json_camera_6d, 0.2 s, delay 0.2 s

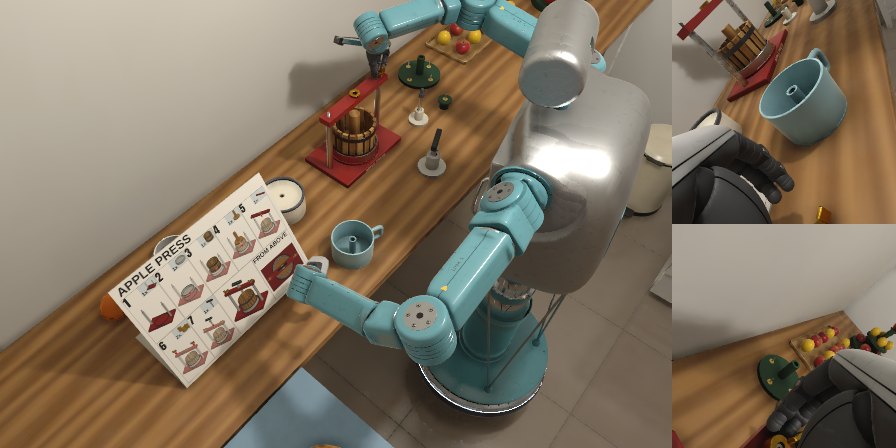R 115 -433 1552, 1 60 80, 41 -74 54, 21, tips 10 27 124, 21 61 125, 5 65 126. L -38 155 1333, 2 60 80, -4 80 -60, 50, tips 15 -14 125, 21 -79 126, 4 -79 126. Base. Camera 1221, -2 -60 -80
{"right": {"position": [0.115, -0.433, 1.552], "rotation": [-0.914, -0.318, 0.253, 0.406, -0.735, 0.542], "gripper": 0.021, "thumb": [0.010, 0.027, 0.124], "index": [0.021, 0.061, 0.125], "middle": [0.005, 0.065, 0.126]}, "left": {"position": [-0.038, 0.155, 1.333], "rotation": [0.999, 0.018, -0.036, -0.036, 0.802, -0.596], "gripper": 0.050, "thumb": [0.015, -0.014, 0.125], "index": [0.021, -0.079, 0.126], "middle": [0.004, -0.079, 0.126]}, "base": [0.000, 0.000, 0.000]}

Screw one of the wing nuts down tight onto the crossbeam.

{"right": {"position": [0.116, -0.433, 1.551], "rotation": [-0.840, -0.425, 0.338, 0.543, -0.680, 0.493], "gripper": 0.007, "thumb": [0.015, 0.031, 0.124], "index": [0.021, 0.063, 0.125], "middle": [0.004, 0.063, 0.125]}, "left": {"position": [-0.037, 0.155, 1.333], "rotation": [0.999, 0.018, -0.036, -0.036, 0.803, -0.595], "gripper": 0.051, "thumb": [0.015, -0.014, 0.125], "index": [0.021, -0.079, 0.126], "middle": [0.004, -0.078, 0.126]}, "base": [0.000, 0.000, 0.000]}
